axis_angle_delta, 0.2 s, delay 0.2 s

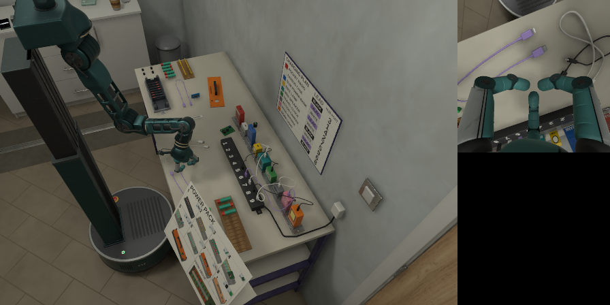R 363 -189 66, 11 14 -99, 74 66 17, 16, tips 0 -16 136, 14 8 136, -14 8 136. Base. Camera 221 -1145 1298, 22 60 -77, 94 -34 1

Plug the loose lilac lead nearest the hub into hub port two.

position: -2.9 1.1 -2.0; rotation: 0.21 0.37 -0.91 6.2; gripper: 1.6; thumb: 0.0 0.0 0.0; index: 0.0 0.0 0.0; middle: 0.0 0.0 0.0
base: 0.0 0.0 0.0
